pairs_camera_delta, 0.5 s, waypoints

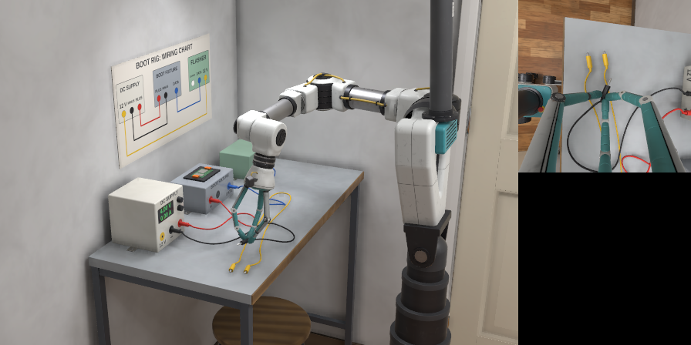R -31 179 1928, -20 96 18, -63 -27 73, 5, tips 0 -12 199, 4 6 197, -6 5 197. Base. Camera 914, -1 -93 -36

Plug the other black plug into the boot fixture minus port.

position x=-3 y=-38 z=+74 rotation rx=+0.7 ry=+13.5 rz=+18.0 grip=-5 thumb thumb_x=+0 thumb_y=+14 thumb_z=-5 index index_x=-11 index_y=-10 index_z=-6 middle middle_x=+12 middle_y=-9 middle_z=-5 | base forward=+0 left=+0 turn_left=+0.0
